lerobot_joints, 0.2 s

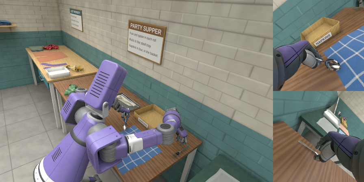R joints 125 20 -104 60 69 -102 121, 642 -219 75, -4 0 -100, 12 -99 0, 24, tips 15 28 125, 24 66 125, 6 67 125, -10 40 66. L joints 89 71 -64 139 48 -74 66, 444 197 70, -1 -7 -100, -100 5 0, 0, tips 15 -42 123, 24 -50 125, 7 -51 124, -10 -44 55. Torso joints 343. Base. Camera -202 -715 937, 56 69 -46, 80 -60 7
{"right_j1.pos": 125.2, "right_j2.pos": 20.0, "right_j3.pos": -103.9, "right_j4.pos": 60.0, "right_j5.pos": 68.8, "right_j6.pos": -102.0, "right_j7.pos": 120.5, "right_grip.pos": 25, "right_thumb_x.pos": 15.4, "right_thumb_y.pos": 27.5, "right_thumb_z.pos": 124.7, "right_index_x.pos": 23.7, "right_index_y.pos": 66.3, "right_index_z.pos": 125.0, "right_middle_x.pos": 6.2, "right_middle_y.pos": 66.5, "right_middle_z.pos": 125.0, "right_ring_x.pos": -9.9, "right_ring_y.pos": 40.3, "right_ring_z.pos": 66.4, "left_j1.pos": 89.2, "left_j2.pos": 71.1, "left_j3.pos": -63.8, "left_j4.pos": 138.6, "left_j5.pos": 47.8, "left_j6.pos": -74.0, "left_j7.pos": 66.3, "left_grip.pos": 0, "left_thumb_x.pos": 14.9, "left_thumb_y.pos": -42.2, "left_thumb_z.pos": 122.7, "left_index_x.pos": 23.8, "left_index_y.pos": -49.7, "left_index_z.pos": 125.2, "left_middle_x.pos": 6.5, "left_middle_y.pos": -50.8, "left_middle_z.pos": 123.8, "left_ring_x.pos": -10.4, "left_ring_y.pos": -43.5, "left_ring_z.pos": 55.4, "t1.pos": 343.2, "forward.pos": 0.0, "left.pos": 0.0, "turn_left.pos": 0.0}

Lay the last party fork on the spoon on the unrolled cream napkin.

{"right_j1.pos": 122.8, "right_j2.pos": 19.5, "right_j3.pos": -104.1, "right_j4.pos": 54.9, "right_j5.pos": 68.2, "right_j6.pos": -100.6, "right_j7.pos": 119.7, "right_grip.pos": 24, "right_thumb_x.pos": 15.4, "right_thumb_y.pos": 27.6, "right_thumb_z.pos": 124.8, "right_index_x.pos": 23.7, "right_index_y.pos": 66.4, "right_index_z.pos": 125.0, "right_middle_x.pos": 6.2, "right_middle_y.pos": 66.6, "right_middle_z.pos": 125.0, "right_ring_x.pos": -9.9, "right_ring_y.pos": 40.5, "right_ring_z.pos": 66.3, "left_j1.pos": 89.2, "left_j2.pos": 71.1, "left_j3.pos": -63.7, "left_j4.pos": 138.6, "left_j5.pos": 47.9, "left_j6.pos": -74.0, "left_j7.pos": 66.3, "left_grip.pos": 0, "left_thumb_x.pos": 16.1, "left_thumb_y.pos": -46.5, "left_thumb_z.pos": 121.3, "left_index_x.pos": 22.3, "left_index_y.pos": -45.3, "left_index_z.pos": 123.3, "left_middle_x.pos": 6.2, "left_middle_y.pos": -49.0, "left_middle_z.pos": 123.2, "left_ring_x.pos": -10.4, "left_ring_y.pos": -43.6, "left_ring_z.pos": 55.4, "t1.pos": 343.2, "forward.pos": -0.1, "left.pos": -0.1, "turn_left.pos": 0.0}
